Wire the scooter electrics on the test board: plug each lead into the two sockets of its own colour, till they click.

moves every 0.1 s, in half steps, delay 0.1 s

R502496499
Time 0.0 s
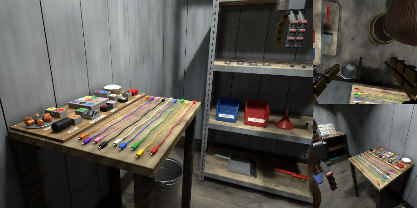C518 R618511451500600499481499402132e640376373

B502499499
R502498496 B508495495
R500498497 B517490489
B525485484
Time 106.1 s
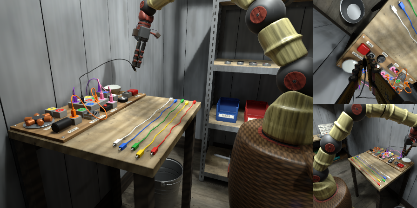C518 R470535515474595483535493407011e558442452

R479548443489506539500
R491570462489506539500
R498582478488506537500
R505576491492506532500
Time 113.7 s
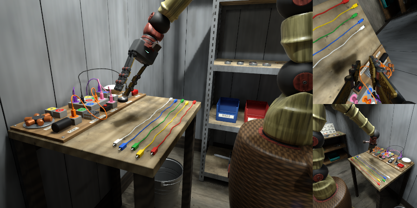C518 R468546425456580459427442464025e573425417

R510522434475526484500
R510522434475524484500
R508524435475524484500
R508524435475524484500
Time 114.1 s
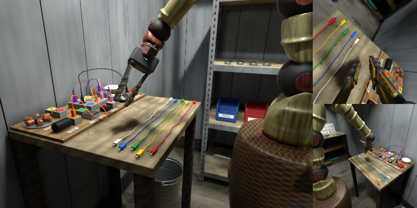C518 R470552412457578454416447488025e571426415

R509524437475524484500e472506494
R509524437475524484500e471506495
R509528440475526484500
R509534443475526481500
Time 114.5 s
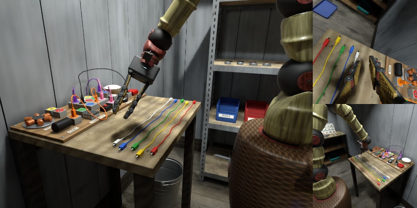C518 R471558397458574448410459515025e566427413

R508534455476524483500
R504528469476524486500
R505520484480520488500
R505512491484516489500
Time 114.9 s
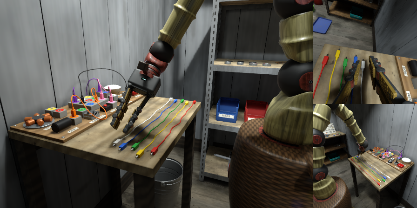C518 R472565389457570443410474536025e560430413

R504504495491508495500
hold
R501496502
hold
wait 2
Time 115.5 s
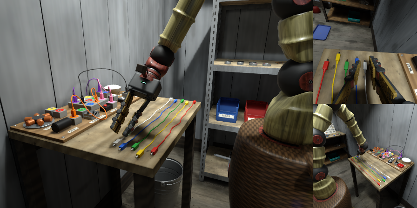C518 R472566389457569442411478540025e559431414

R502496503
R504496505
hold
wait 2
R500508503500500500492
